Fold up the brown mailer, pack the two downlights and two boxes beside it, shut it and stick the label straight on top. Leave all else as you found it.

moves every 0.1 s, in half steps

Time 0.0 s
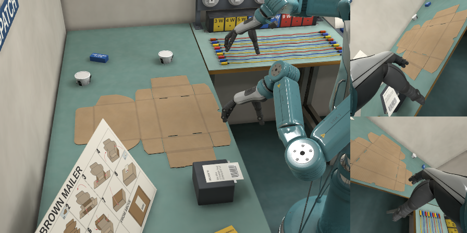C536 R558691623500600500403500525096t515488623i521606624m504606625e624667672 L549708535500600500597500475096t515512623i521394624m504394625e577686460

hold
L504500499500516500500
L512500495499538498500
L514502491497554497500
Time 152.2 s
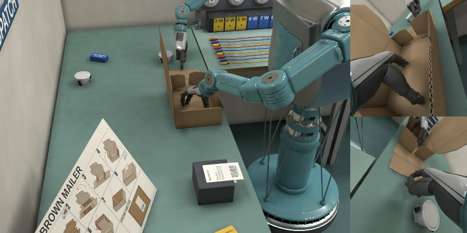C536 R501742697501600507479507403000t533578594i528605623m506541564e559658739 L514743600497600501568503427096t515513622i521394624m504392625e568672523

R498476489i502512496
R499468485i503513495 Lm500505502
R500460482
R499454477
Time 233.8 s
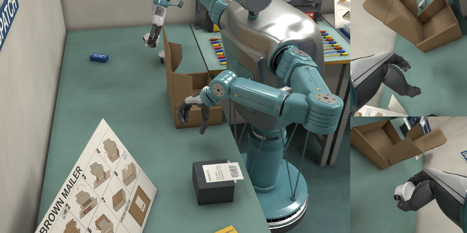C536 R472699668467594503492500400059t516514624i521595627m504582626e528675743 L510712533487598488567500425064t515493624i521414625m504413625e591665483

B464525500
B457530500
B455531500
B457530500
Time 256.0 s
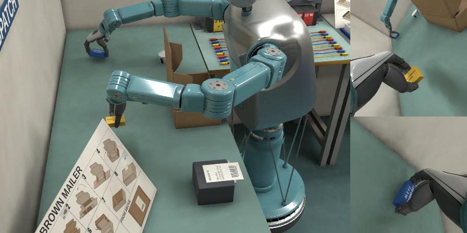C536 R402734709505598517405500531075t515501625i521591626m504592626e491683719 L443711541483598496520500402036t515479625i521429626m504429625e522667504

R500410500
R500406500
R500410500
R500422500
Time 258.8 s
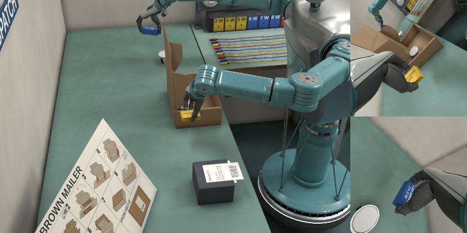C536 R466711715505598517405500531075t515501625i521591626m504592626e553673726 L508711548483598496520500402036t515479625i521429626m504429625e585667511

Lt500487497m501504499 B490500500
hold
hold
Rt502512500i499492500
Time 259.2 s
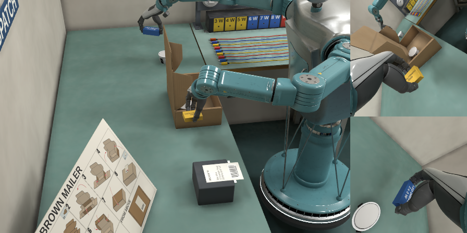C536 R466711715506598517405500531075t515501625i521591626m504592626e555673726 L508711548483598496520500402036t515479624i521429626m505428625e587667511

hold
hold
hold
Rt499511501
hold
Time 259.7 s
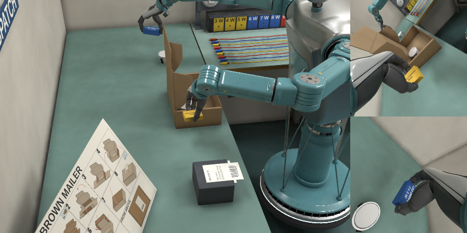C536 R467711715505598517405500531075t517502625i521591625m504592626e555673726 L509711548483598496520500402036t515479624i521429626m505428625e587667511

hold
hold
L527500533
L556500569500502500500
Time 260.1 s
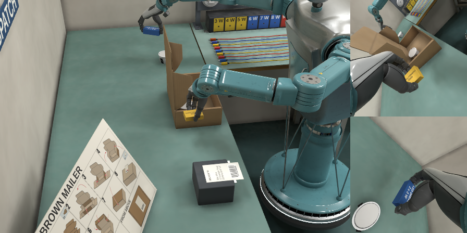C536 R467711715506598517405500531075t516501625i521591625m504592626e555673726 L510711551483598496520500402036t515479624i521429626m505428625e589667510

L566500592500504500500
L559502598e510488494
L542502607500504500500e489484510
L524502613e467486527
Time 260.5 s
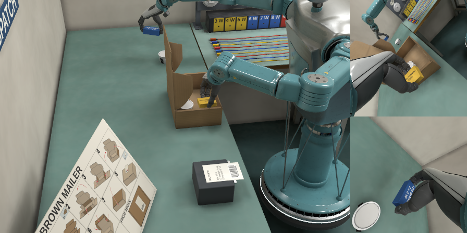C536 R467711715506598517405500531075t516501625i521591625m504592626e555673726 L523711572482598496518499402036t515479624i521429626m505428625e591664509

L507502617502504499500t502488498e450486544
L492502617502504499500e441486558
L486500618e439484568
L484502618500502500500e439488576
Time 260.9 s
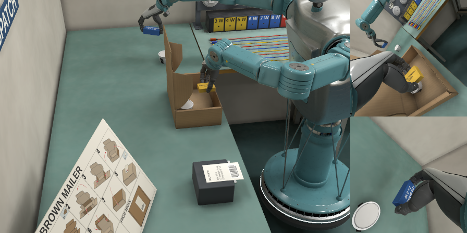C536 R467711715505598517405500531075t516501625i521591625m504592626e555673726 L523712597483599497516500401036t516479624i521429626m505428625e579661521

L483502615500504500500e444492581
L486506612e449496584
L487520596501502502500e460504575
L491532572501502502500e472512555
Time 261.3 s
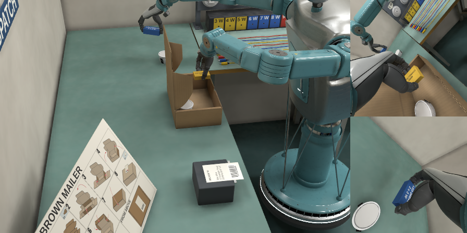C536 R467711715505598517405500531075t516501625i521591625m504592626e555673726 L520714620483599497514499401036t516479624i521429626m505428625e568660538

L495524538
hold
Rt499511500m500497499
hold
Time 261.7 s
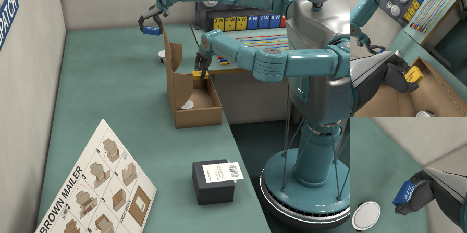C536 R467711715505598517405500531075t516501625i521591625m504592626e555673726 L519717625483598498513500401036t516479624i521429626m505428625e566661542

hold
hold
L500516498
L500534498
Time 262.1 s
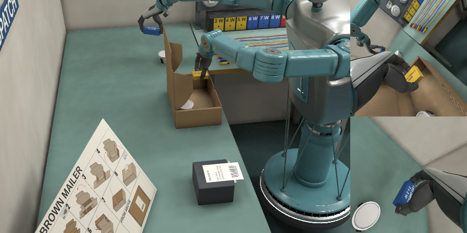C536 R467711715505598517405500531075t515501624i521591625m504592625e555673726 L519718625482598498513500401036t516479624i521429626m505428625e566662542

L499552498
L500564500
L500572500e495534505
L500570500e496532507
